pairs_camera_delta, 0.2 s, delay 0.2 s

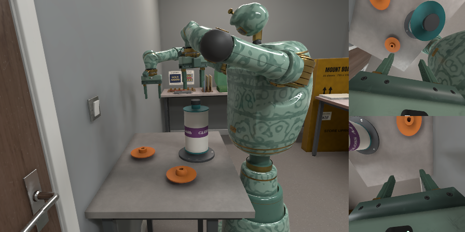R -122 -112 1210, 4 96 26, -100 3 4, 66. L 82 -132 908, 5 96 27, 94 -14 30, 66. Base. Camera 504, -4 -96 -27

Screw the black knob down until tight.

done
